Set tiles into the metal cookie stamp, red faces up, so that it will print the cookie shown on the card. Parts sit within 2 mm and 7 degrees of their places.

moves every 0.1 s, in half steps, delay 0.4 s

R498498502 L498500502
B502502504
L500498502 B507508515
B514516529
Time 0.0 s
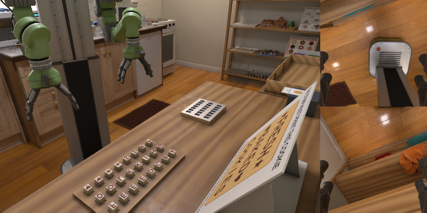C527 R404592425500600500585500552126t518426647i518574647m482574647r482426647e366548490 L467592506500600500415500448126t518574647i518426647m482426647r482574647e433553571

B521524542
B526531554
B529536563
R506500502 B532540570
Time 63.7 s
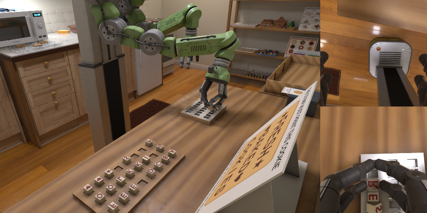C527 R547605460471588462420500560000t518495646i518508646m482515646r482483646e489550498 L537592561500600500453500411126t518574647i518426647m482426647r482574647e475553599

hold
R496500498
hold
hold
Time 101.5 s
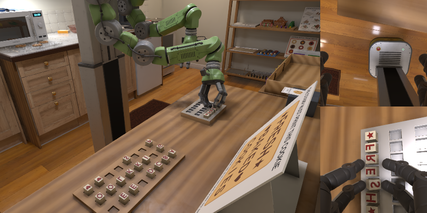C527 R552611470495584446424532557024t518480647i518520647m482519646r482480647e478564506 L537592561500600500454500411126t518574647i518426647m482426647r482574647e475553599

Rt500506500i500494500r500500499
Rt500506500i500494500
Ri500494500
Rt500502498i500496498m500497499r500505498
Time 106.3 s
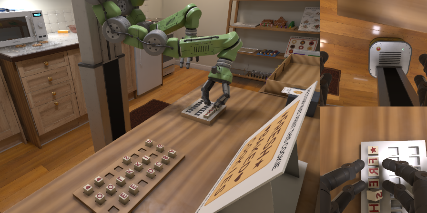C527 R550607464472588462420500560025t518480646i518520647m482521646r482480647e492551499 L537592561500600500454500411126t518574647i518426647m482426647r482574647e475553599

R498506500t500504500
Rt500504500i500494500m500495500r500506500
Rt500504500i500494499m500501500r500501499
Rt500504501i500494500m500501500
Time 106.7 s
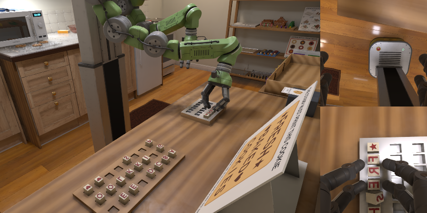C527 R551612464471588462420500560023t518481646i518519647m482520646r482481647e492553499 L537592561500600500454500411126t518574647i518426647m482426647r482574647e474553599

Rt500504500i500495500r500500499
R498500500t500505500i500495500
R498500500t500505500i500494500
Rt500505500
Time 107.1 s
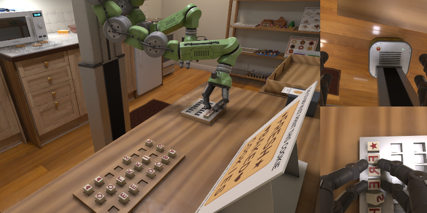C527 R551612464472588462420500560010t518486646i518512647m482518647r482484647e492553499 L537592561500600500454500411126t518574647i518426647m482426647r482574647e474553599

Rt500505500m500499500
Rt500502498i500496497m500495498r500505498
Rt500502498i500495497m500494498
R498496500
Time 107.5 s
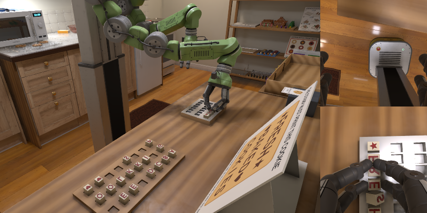C527 R551612464472588462420500560000t518492647i518506647m482518647r482483646e492553499 L537592561500600500454500411126t518574647i518426647m482426647r482574647e475553599

R498490500
R498482500
R496476500
R498474500
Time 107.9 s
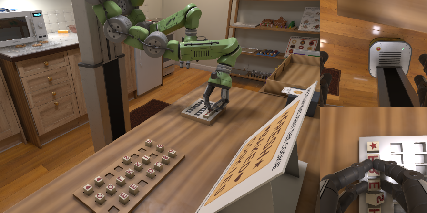C527 R551612464472588463420500560000t518492646i518505646m482517646r482484646e492553499 L537592561500600500454500411126t518574647i518426647m482426647r482574647e475553599

R498476500
R498486500
hold
hold
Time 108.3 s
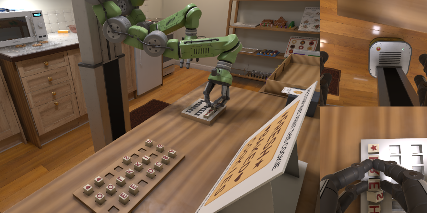C527 R551608464472588462420500560000t518492646i518505646m482517646r482484646e492552499 L537592561500600500454500411126t518574647i518426647m482426647r482574647e474553599

hold
hold
hold
hold
R496490504
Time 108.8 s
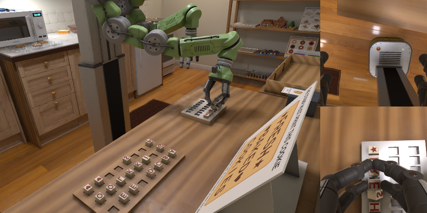C527 R551606464472588462420500560000t518492646i518505646m482517646r482484646e492551499 L537592561500600500454500411126t518574647i518426647m482426647r482574647e475553599

R492484510
R484486526
R476488542
R466492558
R462498568
R466504562
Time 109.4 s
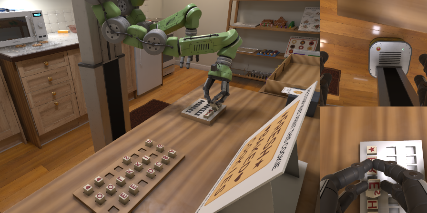C527 R550604466472588462420500560000t518492646i518505646m482517646r482484646e491551499 L537592561500600500454500411126t518574647i518426647m482426647r482574647e475553599

R472508550
R482508532
R488508518
R494506508
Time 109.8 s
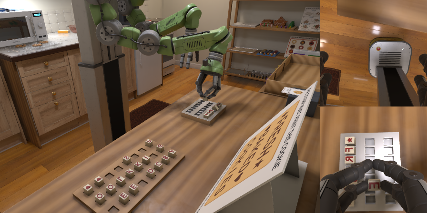C527 R543603479473588462420501560000t518492646i518505646m482517646r482484646e484552505 L537592561500600500454500411126t518574647i518426647m482426647r482574647e475553599

hold
R498498500e502486500 Le500502500
hold
hold
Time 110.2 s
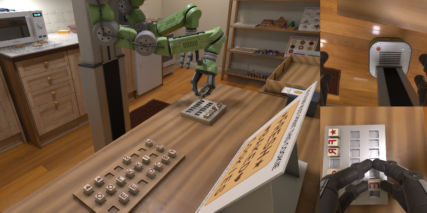C527 R540605485472588462420500560000t518492646i518505646m482517646r482484646e481554508 L537592561500600500454500411126t518574647i518426647m482426647r482574647e475553599

hold
R498498500
hold
hold
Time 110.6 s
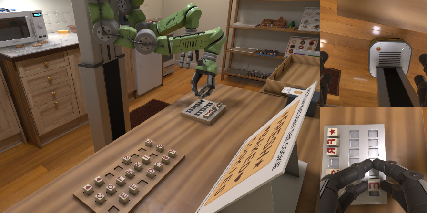C527 R540605485472588462420500560000t518492646i518505646m482517646r482484646e481552508 L537592561500600500454500411126t518574647i518426647m482426647r482574647e475553599

hold
R498504500
R498512500
R498516500
R498518500
R498518500
R498516500
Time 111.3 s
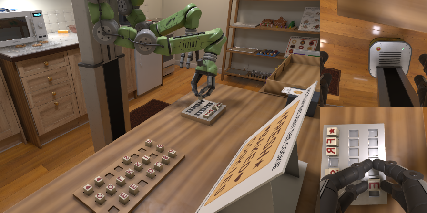C527 R540606485472588463420500560000t518492646i518505646m482517646r482484646e481552508 L537592561500600500454500411126t518574647i518426647m482426647r482574647e475553599

R498514500
R498510500
R498504500
hold
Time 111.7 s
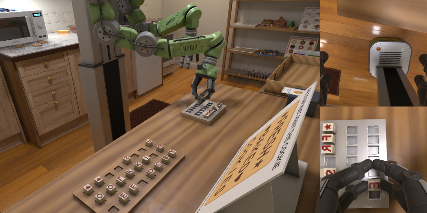C527 R540610485472588462420500560000t518492646i518505646m482517646r482484646e481554508 L537592561500600500454500411126t518574647i518426647m482426647r482574647e475553599

hold
hold
hold
hold
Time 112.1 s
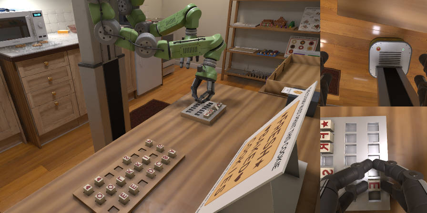C527 R540612485472588462420500560000t518492646i518505646m482517646r482484646e481556508 L537592561500600500454500411126t518574647i518426647m482426647r482574647e475553599

Rt500501499i500498498m500496499r500503499
Rt500495500i500505500m500499500r500501500
Rt500489500i500513500m500502500r500497500
Rt500489501i500514501m500503501r500496501
Rm500503500r500496500
Rm500502500
Rr500499500
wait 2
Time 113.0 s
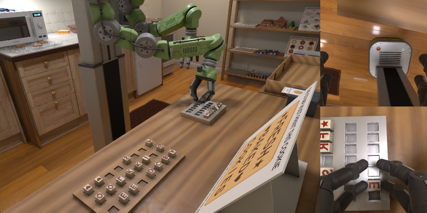C527 R540612485472588462420500560015t518483646i518515646m482519646r482482646e481556508 L537592561500600500454500411126t518574647i518426647m482426647r482574647e475553599

R498490500t500499500
R498480498
R504474494
R514474488
R534480474
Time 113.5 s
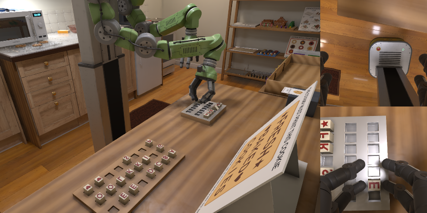C527 R540612485472588462420500560023t518481647i518520647m482520646r482480646e481556508 L537592561500600500454500411126t518574647i518426647m482426647r482574647e475553599

R550488462
R556494458e558488482
R552498458e554484482
R538502470e540486486 Le502500498
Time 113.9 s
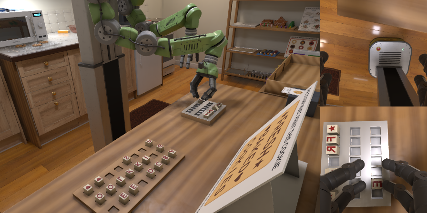C527 R542607484472588462420500560024t518480647i518520647m482520646r482480646e482553507 L537592561500600500454500411126t518574647i518426647m482426647r482574647e475553599

R524500482
R508502492
hold
hold
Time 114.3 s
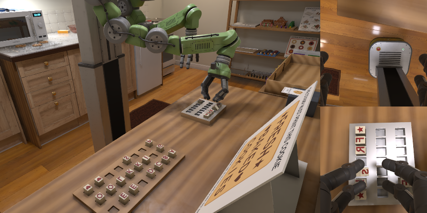C527 R553606475471588463420499560024t518480647i518520647m482520646r482480646e494549504 L537592561500600500453500412126t518574647i518426647m482426647r482574647e475554598

hold
R498510500
R498518498
R498522500
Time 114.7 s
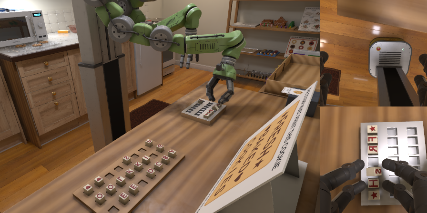C527 R557607473471588463420500560024t518480647i518520647m482520646r482480646e498548502 L537592561500600500453500411126t518574647i518426647m482426647r482574647e475554599

R498520500t500503500i500497500m500497500r500503500
R498514500t500506500i500495500m500495500r500505500
R498506500i500495500
Rt500506500i500495500m500495500r500505500
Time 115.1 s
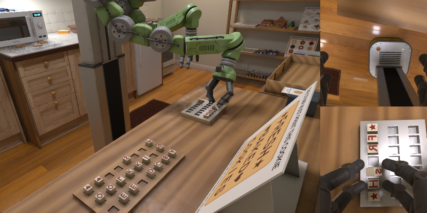C527 R557609473472588462420500560024t518480647i518520647m482520646r482480646e498549502 L537592561500600500454500411126t518574647i518426647m482426647r482574647e475554598

Rt500506500i500495500m500499500r500501500
Rt500506500i500495500m500500499r500500499
Rt500506500i500494500m500501500
Rt500506500i500494500
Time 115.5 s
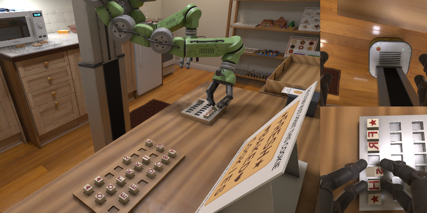C527 R557612473472588462420500560016t518485647i518516647m482517647r482483647e498550502 L537592561500600500454500411126t518574647i518426647m482426647r482574647e475554598

Ri500494500r500499500
Rt500501499i500498499m500498500r500501500
Rt500504497i500493496m500493498r500507498
Rt500503498i500496497m500495498r500505499
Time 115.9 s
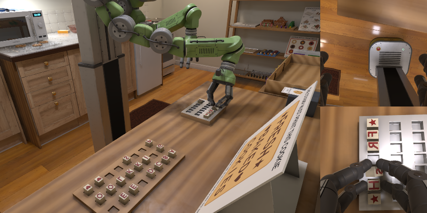C527 R557612473472588462420500560003t518491647i518511647m482517646r482483646e498550502 L537592561500600500454500411126t518574647i518426647m482426647r482574647e475554598

Rt500504499i500495498m500495499r500505499
R498496498t500503499m500495499
R498490498
R498482500
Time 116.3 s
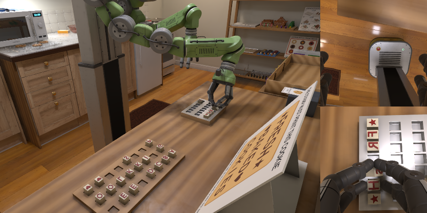C527 R557612473472588463420500560000t518494646i518507647m482517647r482483646e498550502 L537592561500600500454500411126t518574647i518426647m482426647r482574647e475554598

R498476500
R498474500
R496476500
R496486500
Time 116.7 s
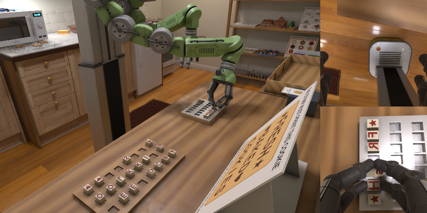C527 R557612473472588463420500560000t518495646i518507646m482516647r482483646e498550502 L537592561500600500454500411126t518574647i518426647m482426647r482574647e475554598

hold
hold
Ri500496498
R498496500
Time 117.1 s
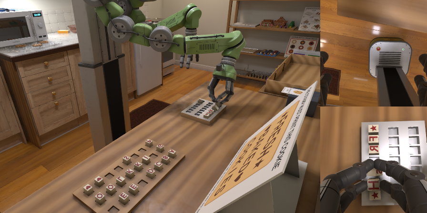C527 R557607473472588462420500560000t518495646i518507646m482516647r482483647e497548502 L537592561500600500454500411126t518574647i518426647m482426647r482574647e475554598

R494490502
R490484506
R480486514
R470490520
R466498522
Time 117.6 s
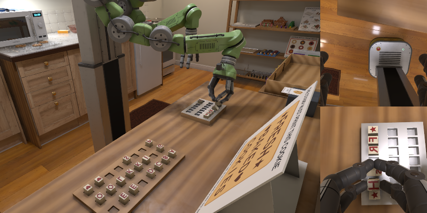C527 R557606473472588462420500560000t518495646i518507646m482516647r482483647e497547502 L537592561500600500454500411126t518574647i518426647m482426647r482574647e475554598

R468504520
R476508516t500502498
R486510508i500496498
R492508504
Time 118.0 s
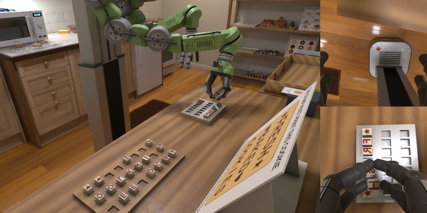C527 R553603475472588462420500560000t518495646i518507646m482516647r482483647e493548504 L537592561500600500454500411126t518574647i518426647m482426647r482574647e475554598

Rt500502499
hold
Ri500497499
hold
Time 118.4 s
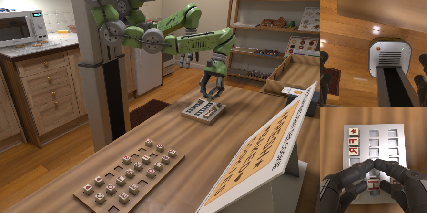C527 R548605479472588462420500560000t518494646i518507646m482516647r482483647e489551505 L537592561500600500454500411126t518574647i518426647m482426647r482574647e475554598

R498504500
R498510500
R498514500
R498514498
R498514500
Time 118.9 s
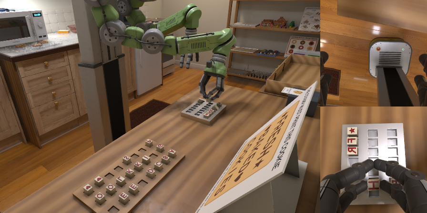C527 R548606479472588462420500560000t518494646i518507646m482516647r482483647e489551505 L537592561500600500454500411126t518574647i518426647m482426647r482574647e475554598

R498514500
R498512500
R496510500
hold
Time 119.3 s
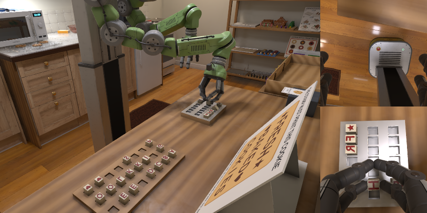C527 R548609479472588462420500560000t518494646i518507646m482516647r482483647e489552505 L537592561500600500454500411126t518574647i518426647m482426647r482574647e475554598

R498502500
hold
hold
hold
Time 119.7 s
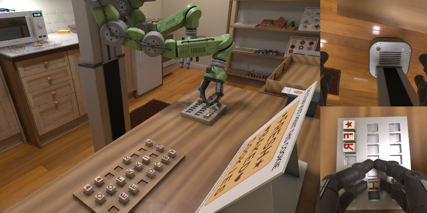C527 R548612479472588462420500560000t518494646i518507646m482516647r482483647e489554505 L537592561500600500454500411126t518574647i518426647m482426647r482574647e475554598

Rt500498500i500501500m500498499r500503499
Rt500491501i500508501m500501500r500499500
Rt500486501i500513501m500504500r500497500
Rr500497500
Rm500503500
hold
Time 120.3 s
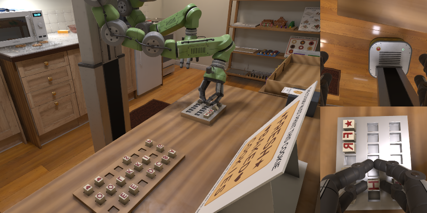C527 R548612479472588462420500560000t518493646i518508646m482516647r482483647e489554505 L537592561500600500454500411126t518574647i518426647m482426647r482574647e475554598

Rm500501500
hold
hold
R496490500m500502500
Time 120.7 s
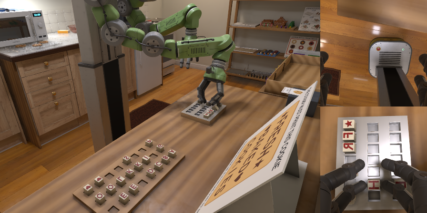C527 R548612479472588462420500560024t518480647i518520647m482519647r482480647e489554505 L537592561500600500454500411126t518574647i518426647m482426647r482574647e475554598

R496480500
R498472500m500501500
R498468498502498500500t500501500i500498500r500501500
R498470496510490494500i500499500m500498500
R498478492518482488500
R496488490522478486500
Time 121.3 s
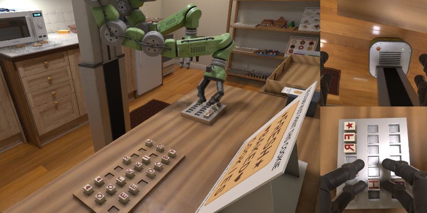C527 R548610479472588462420500560024t518480647i518520647m482521647r482480647e489553505 L537592561500600500454500411126t518574647i518426647m482426647r482574647e475554598

R496496488522478488500
R498502488524478488500
R500502490526478488500
R500502490526478490500
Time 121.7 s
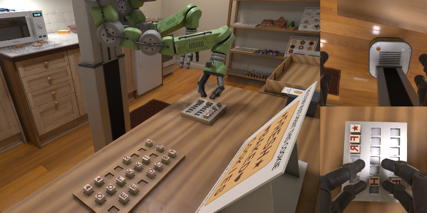C527 R549604478479592467416500554022t518481647i518519647m482520647r482481647e485553504 L537592561500600500454500411126t518574647i518426647m482426647r482574647e475554598

R500502490526478490500
R502504490524478492500
R502502490520476494500
R502500492510470498500
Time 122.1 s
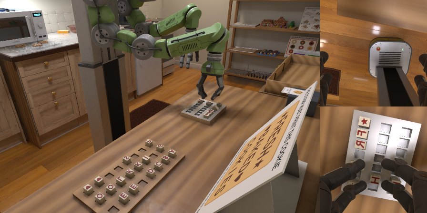C527 R549604476492598482408500539022t518481647i518519647m482519647r482481647e479556500 L537592561500600500454500411126t518574647i518426647m482426647r482574647e475554598

R504498496504466500500
R504498496500466500500
R504498496500466498500
R504500496500464500500
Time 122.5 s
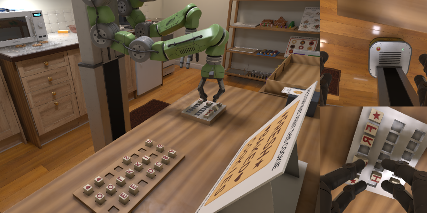C527 R550605475499600499402500522022t518481647i518519647m482519647r482481647e477557496 L537592561500600500454500411126t518574647i518426647m482426647r482574647e475554598

R504500496500464500500
R504498496500466498500
R504498498500466498500
R504498498500464500500
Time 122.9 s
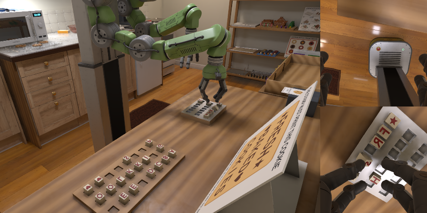C527 R551605474500600500400500496022t518481647i518519647m482519647r482481647e478556495 L537592561500600500454500411126t518574647i518426647m482426647r482574647e475554598

R504498498498466500500
R502496498494470496500
R500496500488474492500
R500496502480478488500
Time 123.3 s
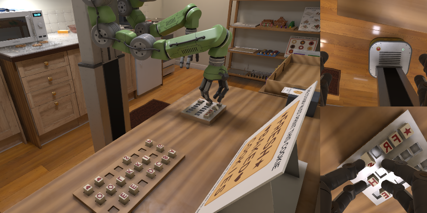C527 R553605473500600500405500470022t518481647i518519647m482519647r482481647e479554494 L537592561500600500454500411126t518574647i518426647m482426647r482574647e475554598

R498496502476482484500
R496496502476484482500
R496498502476484480500
R498500500474484480500
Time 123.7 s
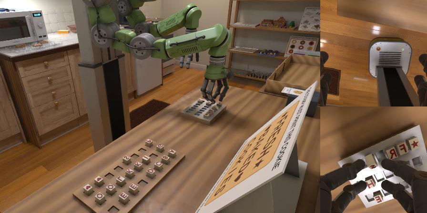C527 R554605472503600496415500448022t518481647i518519647m482519647r482481647e478554495 L537592561500600500454500411126t518574647i518426647m482426647r482574647e475554598

R496504500476484478500
R496504502478484478500
R494504504478484478500
R494504504478486476500
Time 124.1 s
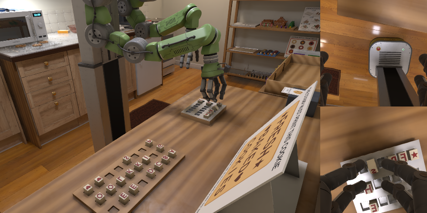C527 R554604472517596479422500437022t518481647i518519647m482519647r482481647e469560500 L537592561500600500454500411126t518574647i518426647m482426647r482574647e475554598

R494506504478486474500
R492506504478484474500
R492506504480486476500
R496502504488492484500
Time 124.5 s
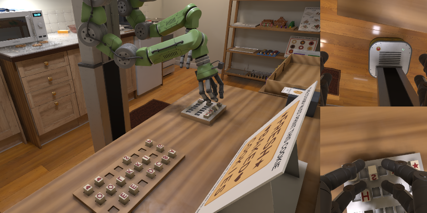C527 R554605472535587466430500428022t518481647i518519647m482519647r482481647e458567504 L537592561500600500454500411126t518574647i518426647m482426647r482574647e475554598

hold
R498500500
hold
hold
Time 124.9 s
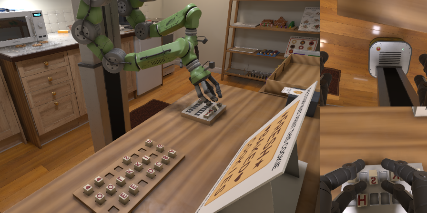C527 R553606472554573458439500421022t518481647i518519647m482519647r482481647e444573506 L537592561500600500454500411126t518574647i518426647m482426647r482574647e475554598

hold
R504506498500498500500
R508512494
R508516494500498500500
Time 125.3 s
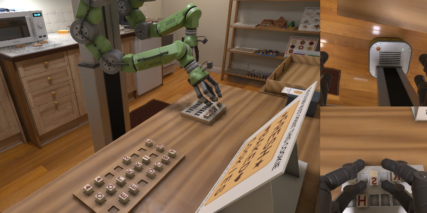C527 R553606473556571457440500420022t518481647i518519647m482519647r482481647e442573507 L537592561500600500454500411126t518574647i518426647m482426647r482574647e475554598

R506516496
R502514496500498500500
R500508496t500503500i500496500m500497500r500503500
R500504498t500505500i500494500m500495500r500505500
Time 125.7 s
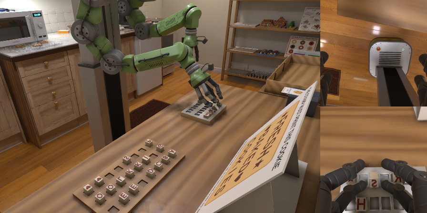C527 R555608472557571458440500420022t518481647i518519647m482519647r482481647e443573506 L537592561500600500454500411126t518574647i518426647m482426647r482574647e475554598

R498504500t500505500m500495500r500505500
R498502500t500505500i500494500m500495500r500505500
Rt500505500i500494500m500495500r500505500
Rt500505500i500494500m500500499r500500499
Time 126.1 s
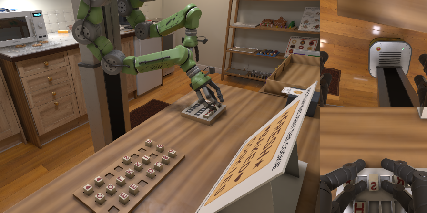C527 R556611471557571458441500419019t518482647i518518647m482518647r482482647e444574506 L537592561500600500454500411126t518574647i518426647m482426647r482574647e475554598

Rt500505500i500494500m500500499
Rt500505500i500494499r500500499
Ri500498499
Rt500503498i500494497m500494498r500506498
